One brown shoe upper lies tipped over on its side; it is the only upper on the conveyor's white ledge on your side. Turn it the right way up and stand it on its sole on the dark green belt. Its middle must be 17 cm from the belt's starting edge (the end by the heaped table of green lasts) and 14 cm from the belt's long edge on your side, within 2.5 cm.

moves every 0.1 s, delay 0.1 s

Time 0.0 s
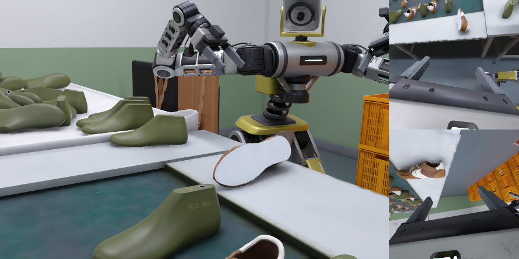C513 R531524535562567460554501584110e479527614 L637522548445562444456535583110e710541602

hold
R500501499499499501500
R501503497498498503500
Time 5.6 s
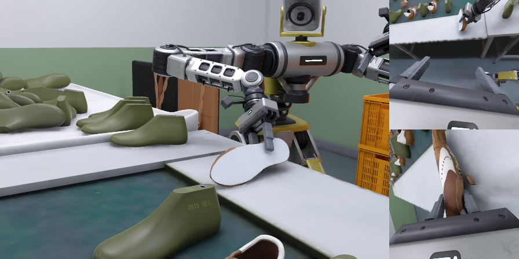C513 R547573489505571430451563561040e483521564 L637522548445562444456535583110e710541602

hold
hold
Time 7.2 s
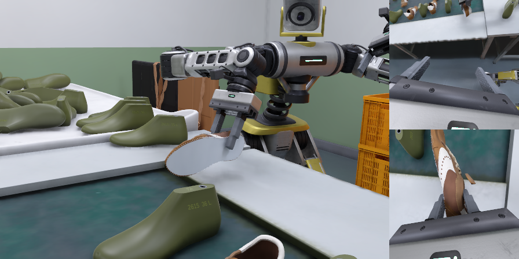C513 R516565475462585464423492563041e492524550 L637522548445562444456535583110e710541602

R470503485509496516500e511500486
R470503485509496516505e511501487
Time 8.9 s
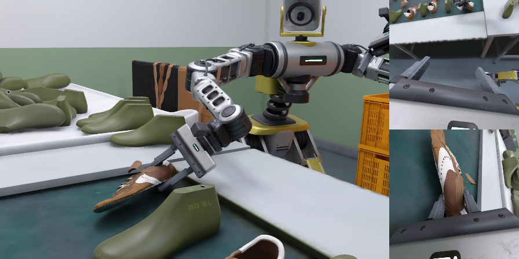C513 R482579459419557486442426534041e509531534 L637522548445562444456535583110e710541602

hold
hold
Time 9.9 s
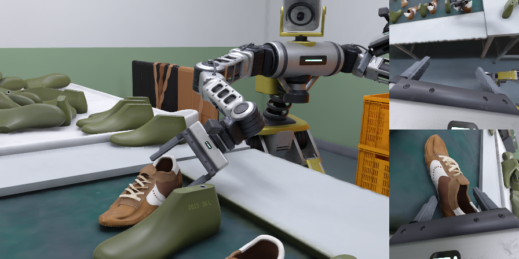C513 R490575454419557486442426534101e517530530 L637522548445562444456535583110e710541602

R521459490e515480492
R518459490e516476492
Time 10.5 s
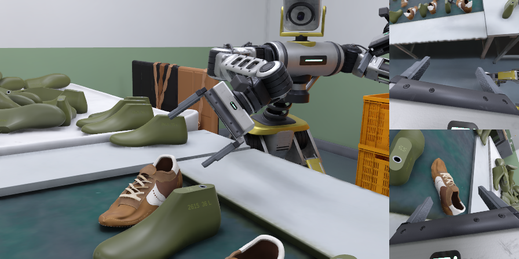C513 R500553448419556486442425534110e525520526 L637522548445562444456535583110e710541602

R500499500
hold
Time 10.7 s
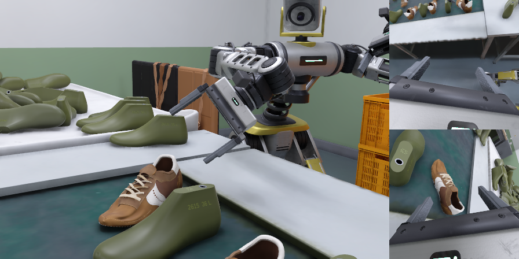C513 R500553448419556486443425534110e525520526 L637522548445562444456535583110e710541602

hold
hold
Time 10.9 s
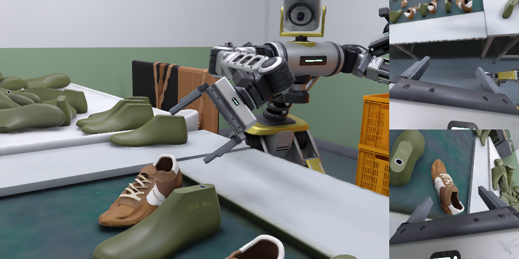C513 R501553448419556486443425534110e525520526 L637522548445562444456535583110e710541602

hold
hold
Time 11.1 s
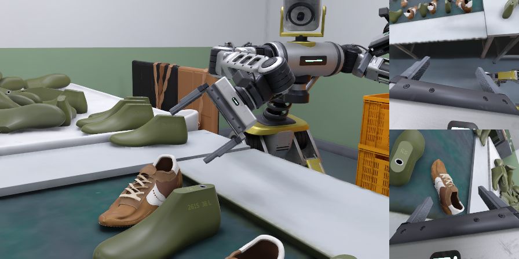C513 R501553448419556486443425534110e525520526 L637522548445562444456535583110e710541602

hold
hold
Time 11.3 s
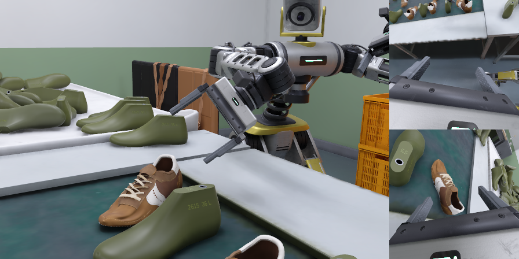C513 R501553448419556486443425534110e525520526 L637522548445562444456535583110e710541602

hold
hold
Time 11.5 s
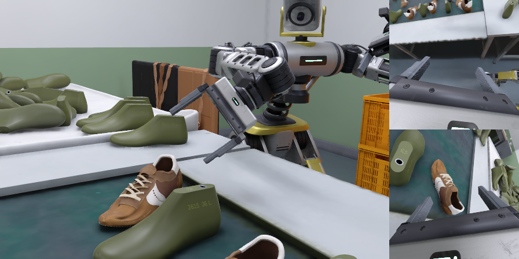C513 R501553448419556486443425534110e525520526 L637522548445562444456535583110e710541602

done
